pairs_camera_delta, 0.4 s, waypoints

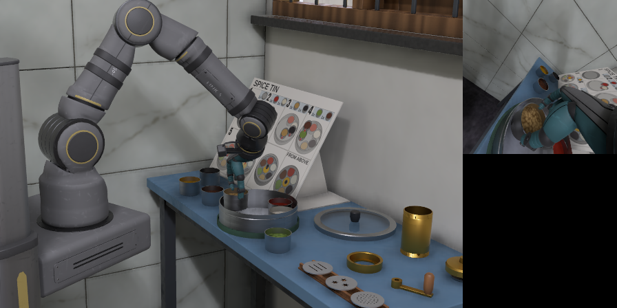R 11 83 1564, -1 96 27, -29 -26 92, 36, tips 13 6 105, 13 70 105, 5 38 53. Base. Camera 1384, 1 -96 -27

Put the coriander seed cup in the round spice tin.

position x=-2 y=+36 z=+11 rotation rx=-0.5 ry=+0.1 rz=+0.0 grip=-15 thumb thumb_x=+0 thumb_y=+12 thumb_z=-1 index index_x=+1 index_y=-11 index_z=-1 middle middle_x=+0 middle_y=+0 middle_z=+0 | base forward=+0 left=+0 turn_left=+0.0
